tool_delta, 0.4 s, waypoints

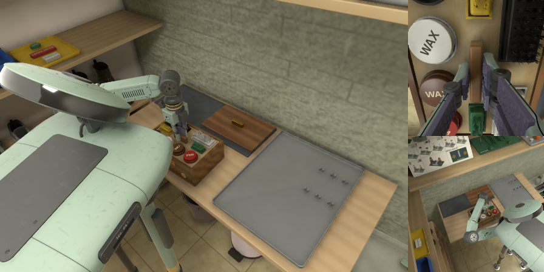R -158 742 796, 0 100 0, 65 0 76, 13. Base. Camera 864, -6 69 73, 100 8 0

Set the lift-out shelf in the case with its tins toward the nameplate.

R500500516500500500493 B500500500
